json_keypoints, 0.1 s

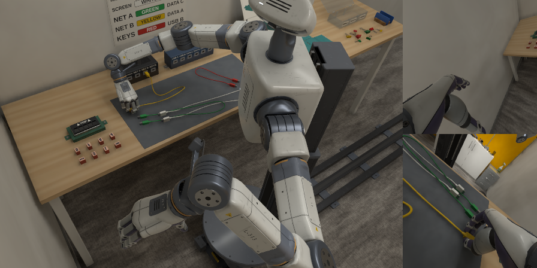R 553 -304 14, 0 0 -100, -51 86 -1, 9, tips 15 35 124, 23 59 125, 6 59 125, -10 40 64, -22 39 58. L 397 483 429, 0 0 -100, -100 0 0, 96, tips 15 12 123, 21 -106 124, 4 -106 125, -13 -107 122, -28 -104 102. Base. Camera 344 806 1097, -7 -66 -75, -100 5 4
{"right": {"points": [552.0, -303.4, 134.3, 559.9, -316.3, 14.4, 545.2, -291.5, 14.2], "thumb": [15.1, 35.2, 123.8], "index": [23.2, 59.2, 124.7], "middle": [6.0, 58.9, 124.8], "ring": [-10.0, 40.2, 63.9], "little": [-21.5, 39.3, 58.1]}, "left": {"points": [396.6, 482.8, 548.8, 338.6, 482.9, 428.8, 454.6, 482.8, 428.8], "thumb": [15.0, 12.0, 123.1], "index": [21.1, -105.7, 124.2], "middle": [4.0, -106.2, 125.3], "ring": [-12.6, -106.9, 121.5], "little": [-28.1, -104.4, 102.2]}, "base": [0.0, 0.0, 0.000]}

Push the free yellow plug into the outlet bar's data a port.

{"right": {"points": [551.8, -302.9, 133.8, 557.4, -311.9, 13.8, 547.2, -294.7, 13.7], "thumb": [17.9, 59.9, 113.2], "index": [21.4, 47.5, 120.8], "middle": [5.4, 47.4, 119.2], "ring": [-10.0, 40.2, 61.0], "little": [-20.4, 39.2, 56.5]}, "left": {"points": [396.5, 482.8, 549.0, 338.5, 482.9, 429.0, 454.5, 482.8, 428.9]}, "base": [-0.2, -0.1, 0.000]}
